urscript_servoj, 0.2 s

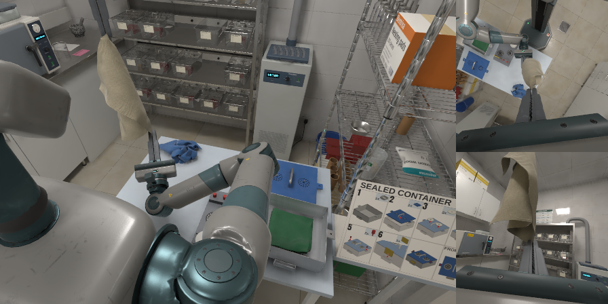R joints 74 4 -123 111 -50 -99 -68, 569 156 336, 81 45 38, 49 -87 0, 2. L joints 140 31 -106 80 130 -108 85, 553 214 681, 0 0 -100, -59 81 0, 2. Torso joints 863. Base. Camera -52 -285 912, 71 19 -68, 27 -96 2
servoj([1.2882, 0.0613, -2.1505, 1.9417, -0.8811, -1.7232, -1.1864]) # right
rq_move(251) # right
servoj([2.4458, 0.5435, -1.8504, 1.3963, 2.2642, -1.8861, 1.4861]) # left
rq_move(250) # left
set_torso([0.863])
set_base([0.000, 0.000, 0.0000])

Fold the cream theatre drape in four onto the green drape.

servoj([1.3721, 0.0072, -2.2429, 1.9506, -0.7965, -1.8116, -1.1033]) # right
rq_move(249) # right
servoj([2.4449, 0.5455, -1.8509, 1.4010, 2.2640, -1.8835, 1.4885]) # left
rq_move(249) # left
set_base([0.000, 0.000, -0.0001])
